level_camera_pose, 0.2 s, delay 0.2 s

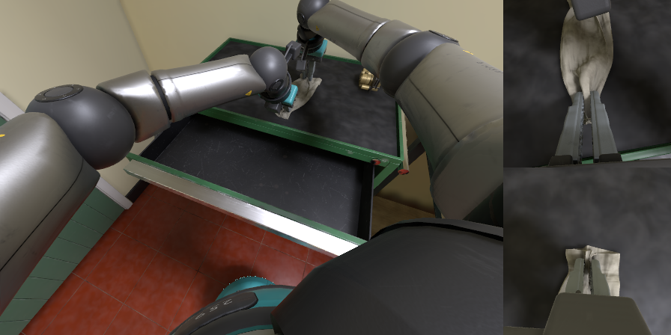R 188 347 623, 23 89 40, 88 -1 -47, 8. L 96 347 458, 31 76 57, 88 -1 -47, 8. Camera 1324, 0 81 58, 100 0 0
R547587406523589540588499453008 L524587364531576557588499453008

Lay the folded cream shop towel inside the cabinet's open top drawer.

R547580406523589540588499453005 L524580364530577557589499453006
